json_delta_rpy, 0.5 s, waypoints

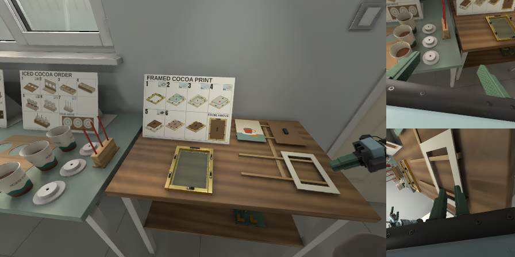R 384 -624 54, 36 67 -65, -32 -57 -76, 15. L 473 328 238, 67 -48 -56, -67 -72 -18, 110. Base. Camera 224 -30 472, 76 -28 -58, -35 -94 0

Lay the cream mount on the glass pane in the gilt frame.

{"right": {"position": {"x": 0.2, "y": -1.3, "z": -19.7}, "rotation": {"roll": -0.1, "pitch": -0.1, "yaw": 0.0}}, "left": {"position": {"x": 0.2, "y": 0.0, "z": -0.1}}, "base": {"forward": -0.1, "left": -0.1, "turn_left": 0.0}}
